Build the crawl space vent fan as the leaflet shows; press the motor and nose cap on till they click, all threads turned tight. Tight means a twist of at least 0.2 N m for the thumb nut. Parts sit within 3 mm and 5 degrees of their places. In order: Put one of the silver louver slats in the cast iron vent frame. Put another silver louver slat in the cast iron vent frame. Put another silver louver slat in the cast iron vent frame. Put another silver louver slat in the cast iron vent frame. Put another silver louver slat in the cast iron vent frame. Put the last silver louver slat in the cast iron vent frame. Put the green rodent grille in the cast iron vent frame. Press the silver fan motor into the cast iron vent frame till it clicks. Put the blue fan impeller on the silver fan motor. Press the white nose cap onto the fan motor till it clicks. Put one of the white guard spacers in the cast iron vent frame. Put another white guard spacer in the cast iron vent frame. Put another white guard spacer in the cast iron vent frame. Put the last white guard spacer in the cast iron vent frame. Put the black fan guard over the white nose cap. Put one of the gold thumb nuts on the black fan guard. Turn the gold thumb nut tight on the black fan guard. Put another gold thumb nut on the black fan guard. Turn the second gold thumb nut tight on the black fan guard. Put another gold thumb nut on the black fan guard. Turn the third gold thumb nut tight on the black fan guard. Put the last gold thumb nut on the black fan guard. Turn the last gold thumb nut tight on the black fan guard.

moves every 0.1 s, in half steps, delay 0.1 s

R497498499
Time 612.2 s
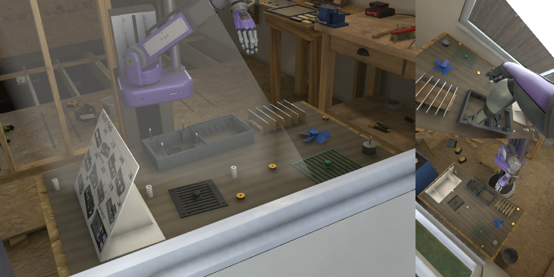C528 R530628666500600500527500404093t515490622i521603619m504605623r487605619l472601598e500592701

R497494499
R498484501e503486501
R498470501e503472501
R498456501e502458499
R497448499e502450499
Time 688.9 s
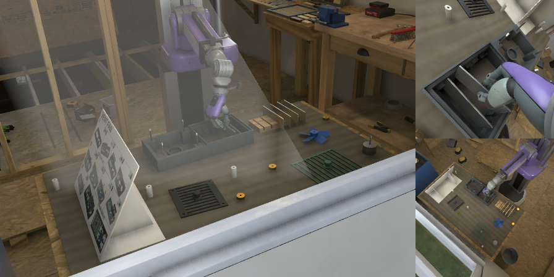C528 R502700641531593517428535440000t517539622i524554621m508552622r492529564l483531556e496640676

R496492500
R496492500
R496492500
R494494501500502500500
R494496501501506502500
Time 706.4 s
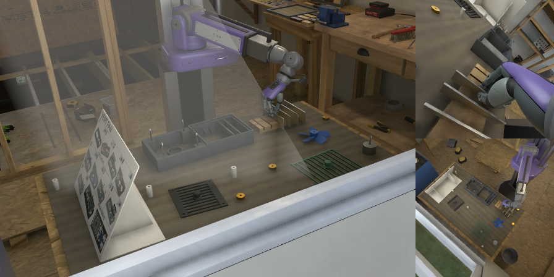C528 R553702669500600500410500457002t515538623i524556621m507555624r492531578l482532570e557647700

Rt501514495i498495499m499492497r500500497l501500498
Rt502522490i498492497m499488494r500499496l501499496
Rt503523489i498490497m499487494r500499496
Rr500499496l501499496
Rr500499496l501500496
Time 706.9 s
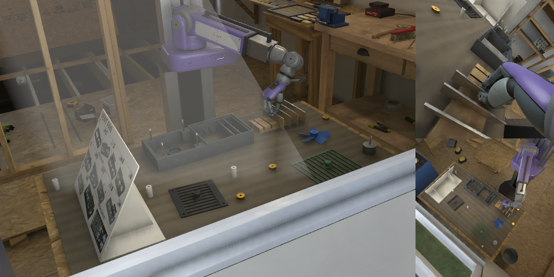C528 R553703669500600500410500456000t515540622i524554621m507554623r492530575l483531567e557647700

Rr500499496l501500496
Rr500499496l501500496
Rr500499496l501500496
R498494501
R498474501i498492497m498487493r500499496l500500497
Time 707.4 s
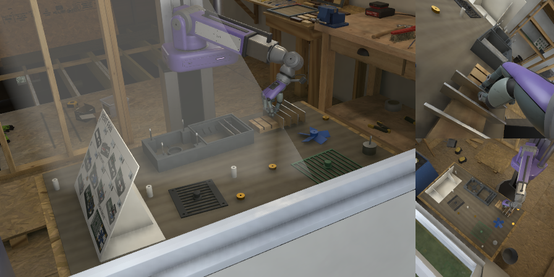C528 R553702669500600500410500457000t515540622i524553621m507554623r492529569l484531560e557647700

R497450499
R495424498r500500496
R486412494503500496500
R460430482505500493500
R433456468506500490500
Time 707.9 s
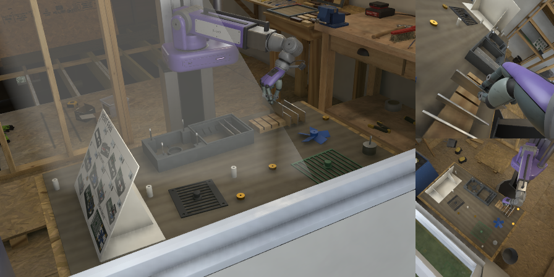C528 R551686668502600501410502457000t516540622i523553621m509553623r492528566l483531557e556635700

R412480456509500487500r500500497
R401492448510498484500
R396498446509498482500
R397500447510500484500
R397500447510500484500
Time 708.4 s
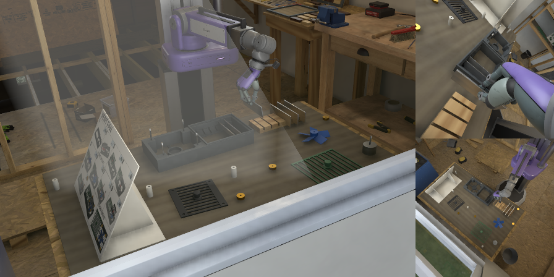C528 R527682655516598511412519457000t516540622i523553621m509553623r492528564l483531557e531627687

R396500446510500484500
R396498446510500484500i498493497m496486492
R397500447510500484500
R409502453508500485500
R424508461507500488500
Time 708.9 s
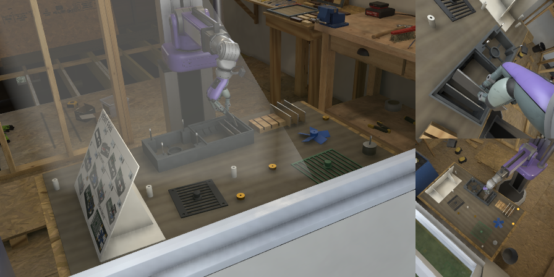C528 R501682641531593521416537460000t516540622i523554621m507553623r492528564l483531557e502625670

R451520477m498488493
R478530491502500499500
R495528498500500500500
R498520501m496487493
R498510501
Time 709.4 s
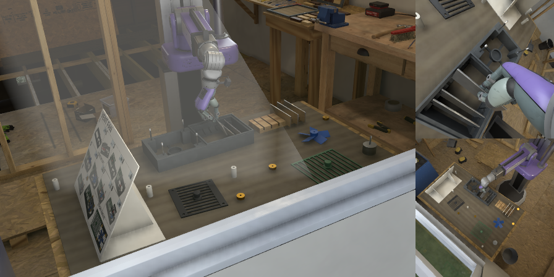C528 R492689636536590525418543461000t516540622i523554621m509553623r492528564l483531557e490629663

hold
R498500501
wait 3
R499498503499498498500
R499500503497494495500
R497500504497492493500
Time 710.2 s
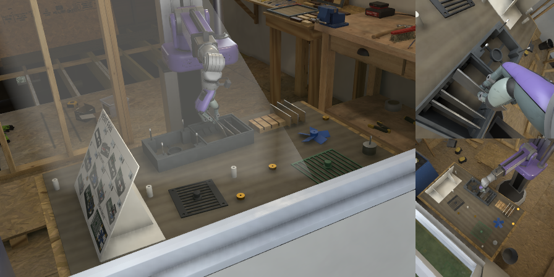C528 R492690636535590524419543460000t516540622i523554621m508553623r492528564l483531557e490631663

R495500504497492493500
R497502504497494495500
R499504503
R501504502
R504504503t502522490i499493498m496486493
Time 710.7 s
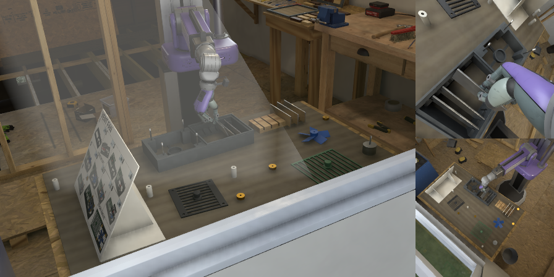C528 R492691637538589524423546455000t516540622i523554621m508553623r492528564l483531557e488632665

R503506501
R504506500
R504506500i499494498m496485492
R503508501
R502508504497500499500
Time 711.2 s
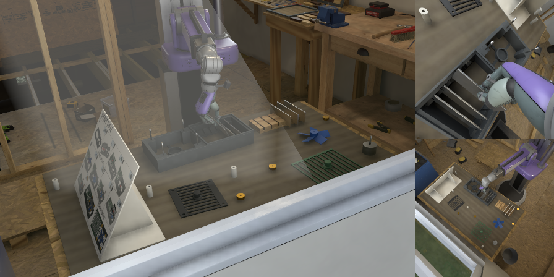C528 R493693637538589524423546455000t516539622i523554621m508552623r492528564l483531557e489633665

R501508506495502498500m498488493
R501508506494504496500
R501508506494504496500
R503508505t501522489m496486492
R502504504497502499500
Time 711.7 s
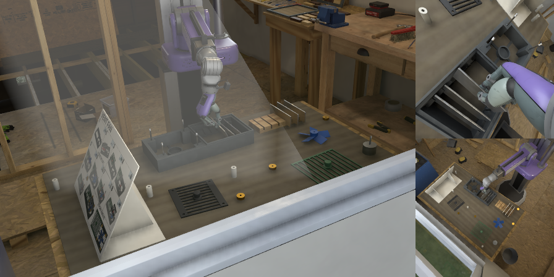C528 R494695638541589520423545455000t516539622i524554621m509552623r492528564l483531557e488636668

hold
hold
R498500501499498498500
R496502502498492496500
R496500502498492496500
